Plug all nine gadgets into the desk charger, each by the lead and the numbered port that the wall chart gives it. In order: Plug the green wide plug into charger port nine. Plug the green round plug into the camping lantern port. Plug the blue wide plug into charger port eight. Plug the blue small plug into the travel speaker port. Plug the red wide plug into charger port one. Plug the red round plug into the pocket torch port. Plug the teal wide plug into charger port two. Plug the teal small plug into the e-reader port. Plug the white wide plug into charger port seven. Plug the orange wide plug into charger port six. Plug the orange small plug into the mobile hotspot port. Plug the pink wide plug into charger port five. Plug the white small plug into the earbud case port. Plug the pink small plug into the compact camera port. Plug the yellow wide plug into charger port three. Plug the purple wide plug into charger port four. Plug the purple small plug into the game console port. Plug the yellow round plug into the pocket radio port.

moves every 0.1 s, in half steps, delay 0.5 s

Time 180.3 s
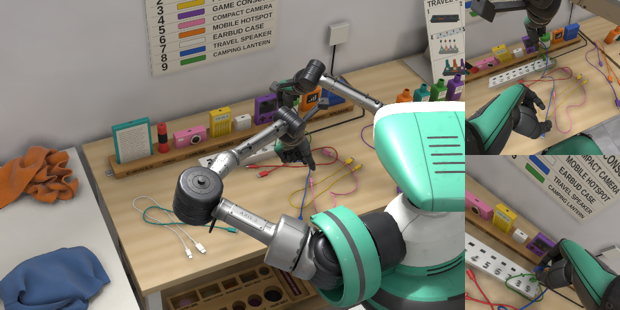C541 R539792628499600499459500591000t515537624i516556626m506545563r490542556l478542551e625762567 L552784565545589487538468413013t515473625i515433626m506457574r490460566l479461559e483731483

R509510489 L512494495508502523500
R504504493 L507498496504502513500
hold
hold
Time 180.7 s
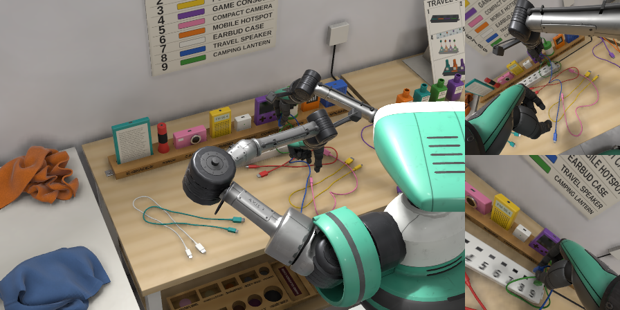C541 R539801630499600500459500591000t515537624i516556626m506545563r490542556l478542551e622764565 L555782563515599496541490410013t515473625i515433626m506457574r490460566l479461559e489723489

hold
hold
R499504496504506502500
R496510493507510504500
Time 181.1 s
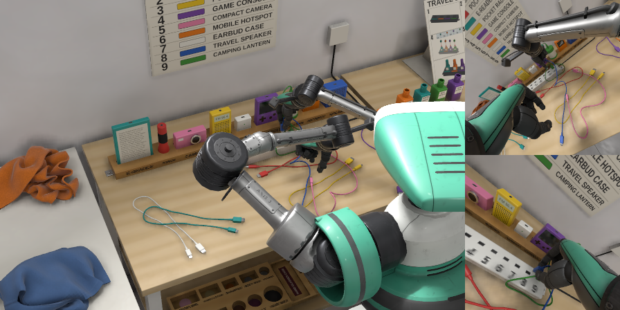C541 R540804628499600500459499591000t515537624i516556626m506545563r490542556l478542551e625767566 L557781562500600500541500409013t515473625i515433626m506457574r490460566l479461559e494717494

R495516494507508504500
R496514496
R497512497
R499508499
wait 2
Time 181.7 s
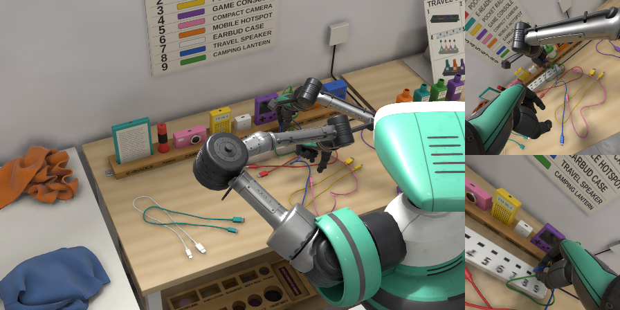C541 R540805627498600503462497593000t515537624i516556626m506545563r490542556l478542551e626769565 L557781562501600500541500409013t515473625i515433626m506457574r490460566l479461559e495717494

hold
hold
hold
R500502500500502500500t502514496i503486495r499501500
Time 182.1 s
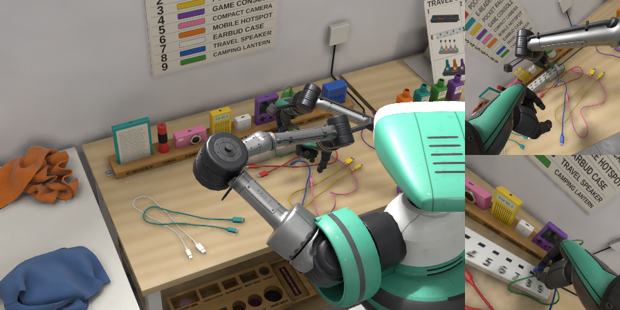C541 R539807627497600504463495593000t515537624i516556626m506545563r490542556l478542551e626770565 L557781562501600500541500409013t515473625i515433626m506457574r490460566l479461559e494717494

R501506501500504500500i503485494
R500508500500504500500t502514495
R500508500500504500500t502514495e501496501
R500508500
R501508501500504500500
R501510499
